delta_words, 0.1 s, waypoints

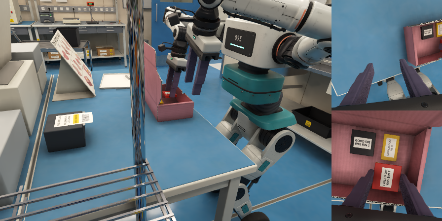R 31 377 948, -16 99 -5, -31 -1 95, 55. L 90 229 643, -7 97 25, -27 -26 93, 56. Base. Camera 431, 1 45 89, 100 -3 0

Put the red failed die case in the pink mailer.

R down 35 away 2 tipaway 0 close 7 L right 0 tipaway 0 B500500500
